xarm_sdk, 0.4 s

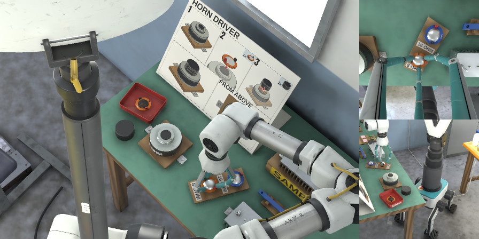R 415 -202 39, 0 0 -100, -90 -44 0, 35, tips 0 -24 198, 20 12 199, -21 12 199. Camera -304 -195 1630, 50 6 -87, 19 -98 3
arm.set_servo_cartesian([415.0, -201.9, 38.8, -180.0, 0.1, -63.6])
arm.set_gripper_position(169)
arm.move_thumb(0.0, -23.7, 198.4)
arm.move_index(20.3, 11.9, 198.8)
arm.move_middle(-21.2, 11.7, 198.7)

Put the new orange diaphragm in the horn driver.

arm.set_servo_cartesian([432.9, -177.3, 102.8, -179.9, 0.2, -93.3])
arm.set_gripper_position(97)
arm.move_thumb(0.0, -13.3, 195.9)
arm.move_index(4.3, 2.8, 193.7)
arm.move_middle(-5.2, 2.7, 193.5)
